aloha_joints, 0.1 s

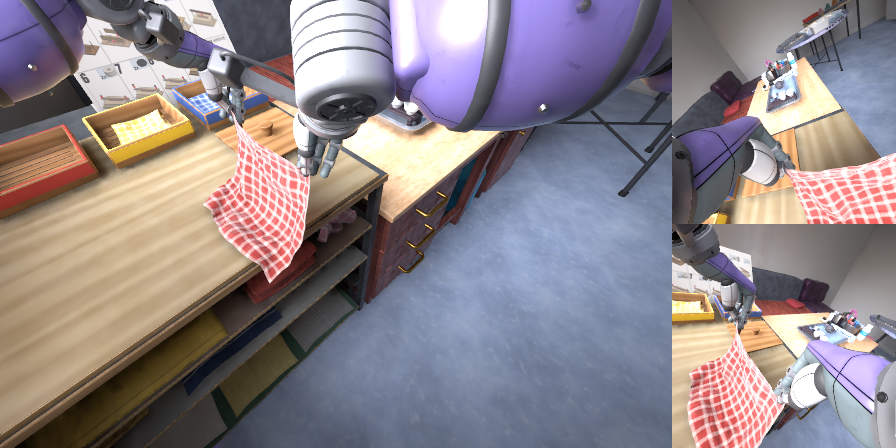R joints 137 23 -97 114 60 -78 110, 524 43 172, 4 25 -97, 99 -16 0, 0, tips 12 45 124, 21 48 125, 4 51 127, -13 47 122. L joints 125 44 -83 79 90 -60 5, 660 175 170, -4 -6 -100, -86 51 0, 0, tips 13 -53 120, 23 -49 125, 3 -53 128, -13 -47 122. Torso joints 297. Base. Head 0 50. Camera 197 0 434, 64 0 -77, 0 -100 0
[2.177, 0.770, -1.441, 1.370, 1.564, -1.052, 0.088, 0.00, 0.013, -0.053, 0.120, 0.023, -0.049, 0.125, 0.003, -0.053, 0.128, -0.013, -0.047, 0.122, 2.397, 0.410, -1.700, 1.998, 1.045, -1.370, 1.928, 0.00, 0.012, 0.045, 0.124, 0.021, 0.048, 0.125, 0.004, 0.051, 0.127, -0.013, 0.047, 0.122, 0.297, 0.000, 0.000, 0.000, 0.002, 0.872]

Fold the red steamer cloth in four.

[2.160, 0.726, -1.444, 1.323, 1.551, -1.033, 0.081, 0.00, 0.020, -0.081, 0.101, 0.017, -0.024, 0.111, 0.006, -0.034, 0.118, -0.013, -0.048, 0.122, 2.375, 0.440, -1.714, 1.987, 1.017, -1.341, 1.901, 0.00, 0.021, 0.085, 0.098, 0.018, 0.024, 0.112, 0.005, 0.035, 0.118, -0.013, 0.048, 0.122, 0.297, 0.000, 0.000, 0.000, 0.001, 0.872]
